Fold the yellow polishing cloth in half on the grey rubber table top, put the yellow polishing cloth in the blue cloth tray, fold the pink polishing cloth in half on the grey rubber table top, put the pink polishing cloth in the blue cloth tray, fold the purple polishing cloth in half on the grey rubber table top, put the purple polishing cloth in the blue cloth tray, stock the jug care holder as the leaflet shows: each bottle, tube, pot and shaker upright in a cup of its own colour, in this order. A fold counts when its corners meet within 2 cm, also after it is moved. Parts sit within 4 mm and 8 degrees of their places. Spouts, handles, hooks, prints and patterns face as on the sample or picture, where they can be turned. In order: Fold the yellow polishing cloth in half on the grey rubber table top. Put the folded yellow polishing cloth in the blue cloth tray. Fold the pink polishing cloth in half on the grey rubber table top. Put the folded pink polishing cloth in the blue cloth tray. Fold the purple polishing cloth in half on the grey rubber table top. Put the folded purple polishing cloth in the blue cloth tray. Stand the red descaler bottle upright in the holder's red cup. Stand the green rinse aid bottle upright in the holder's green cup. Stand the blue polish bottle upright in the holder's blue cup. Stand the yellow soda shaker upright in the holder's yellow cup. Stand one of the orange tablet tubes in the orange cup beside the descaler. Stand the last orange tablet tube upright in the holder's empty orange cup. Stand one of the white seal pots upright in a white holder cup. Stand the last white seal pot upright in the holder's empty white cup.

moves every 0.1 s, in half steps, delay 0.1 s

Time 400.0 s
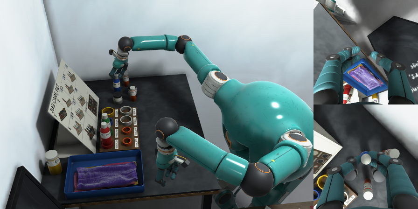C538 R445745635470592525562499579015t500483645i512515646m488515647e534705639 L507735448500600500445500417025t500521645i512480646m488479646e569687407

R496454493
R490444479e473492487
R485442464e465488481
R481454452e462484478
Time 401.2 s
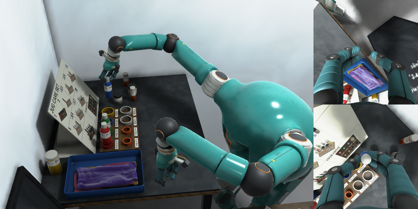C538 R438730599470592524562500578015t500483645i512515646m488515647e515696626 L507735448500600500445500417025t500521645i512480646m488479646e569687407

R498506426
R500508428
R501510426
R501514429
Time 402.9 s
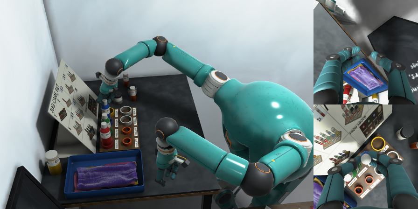C538 R439737567470592524562500578015t500483645i512515646m488515647e503692611 L507735448500600500445500417025t500521645i512480646m488479646e569687407

R500506500500500497500
R500506500
R500506500
R500506500
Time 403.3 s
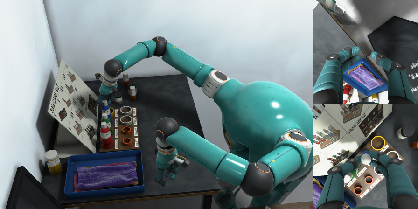C538 R439739567472593524562499578015t500483645i512515646m488515647e503692611 L507735448500600500445500417025t500521645i512480646m488479646e569687407

R500506500
R501506499
R501506499
R500508500
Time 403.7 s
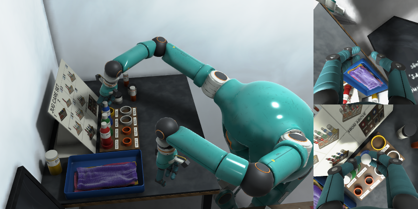C538 R439740567472593524562499578015t500483645i512515646m488515647e503692611 L507735448500600500445500417025t500521645i512480646m488479646e569687407

R500510500
R500508500
R500506500
R500506500
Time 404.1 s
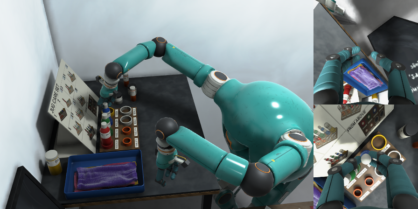C538 R439742567472593524562499578015t500483645i512515646m488515647e502693611 L507735448500600500445500417025t500521645i512480646m488479646e569687407

R500506500
R500504500
R500504500
hold
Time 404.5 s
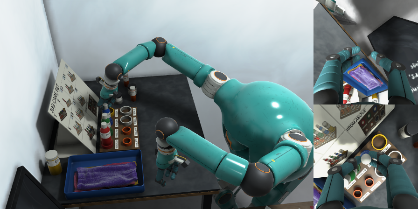C538 R439743567472593524562499578015t500483645i512515646m488515647e502693611 L507735448500600500445500417025t500521645i512480646m488479646e569687407

R500502500
R500502500
R500504500
hold
R500500500
hold
R500500500
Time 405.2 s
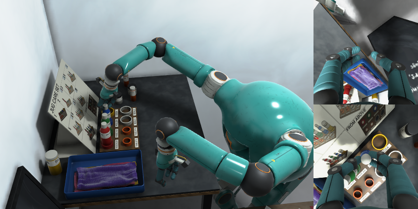C538 R439744567472593524562499578015t500483645i512515646m488515647e502693611 L507735448500600500445500417025t500521645i512480646m488479646e569687407

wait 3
Rt500511496i500493498m500492497
Rt500504499i500497499m500496499
Rt500499500i500501500m500501500
Rt500498500i500502500m500502500
Rt500497500i500503500m500503500
Rt500496500i500504500m500504500
Rt500489500i500512500m500512500
Rt500491500
hold
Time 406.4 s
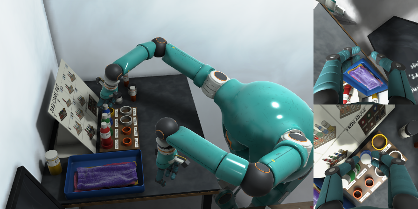C538 R439744567472593524562499578032t500474645i512523647m488523647e502693611 L507735448500600500445500417025t500521645i512480646m488479646e569687407

hold
hold
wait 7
R503490500t500493500i500507500m500507500
R504478501t500488500i500512500m500512500
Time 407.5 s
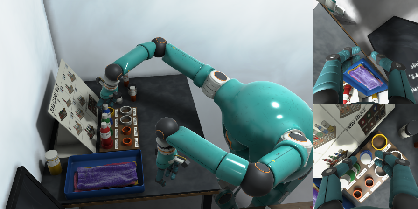C538 R439744567472593524562499578042t500470645i512529647m488529647e502693611 L507735448500600500445500417025t500521645i512480646m488479646e569687407

R507466499501500501500
R507456496500500503500t500493500
R507452493501498504500
R507454490503494506500
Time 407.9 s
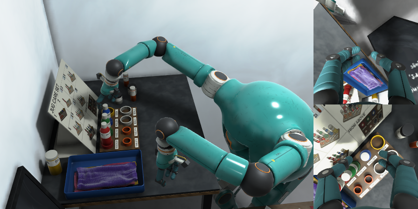C538 R440737566471593524562499579064t500459645i512539647m488540647e503692611 L507735448500600500445500417025t500521645i512480646m488479646e569687407

R505458479504486510500i500501500
R503462469507480513500
R505466456507476513500
R505470448507474513500
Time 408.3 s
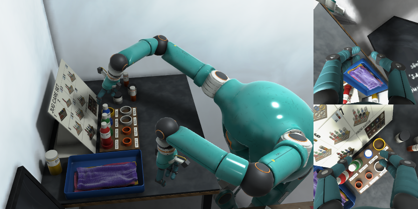C538 R441727562462589523554501584065t500458645i512540647m488541647e503690610 L507735448500600500445500417025t500521645i512480646m488479646e569687407

R505474442507476513500
R505478436507476513500e491482473
R505486434505476514500
R505492434505476514500
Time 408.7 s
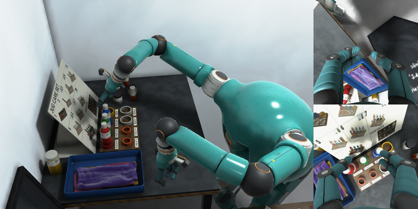C538 R442721549449584520537501593066t500458645i512541647m488541647e501687605 L507735448500600500445500417025t500521645i512480646m488479646e569687407

R503498431504478513500
R498502426503480511500
R494506416501482513500
R487506409501482513500e480492442
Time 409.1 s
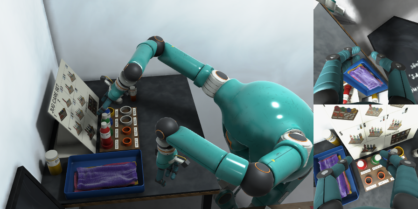C538 R442720534439578513521500598066t500458645i512541647m488541647e498685598 L507735448500600500445500417025t500521645i512480646m488479646e569687407

R482508406501480513500e481492437
R478508408501480513500e483496439
R475510416501482513500
R470512423500482514500
